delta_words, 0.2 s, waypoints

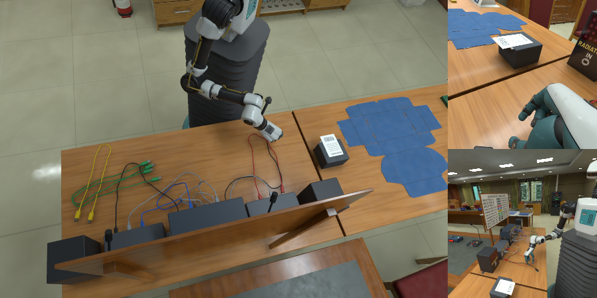R 348 1172 690, 29 88 37, 79 0 -61, 15, tips 15 26 124, 15 68 125, 7 44 74, -10 41 66, -22 40 59. Base. Camera 1231, 7 89 45, 100 -8 0

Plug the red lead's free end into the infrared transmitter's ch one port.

R left 13 up 22 near 16 tipaway 0 close 1t500500500i500500500m500500500r500500500l500500500 B500500500
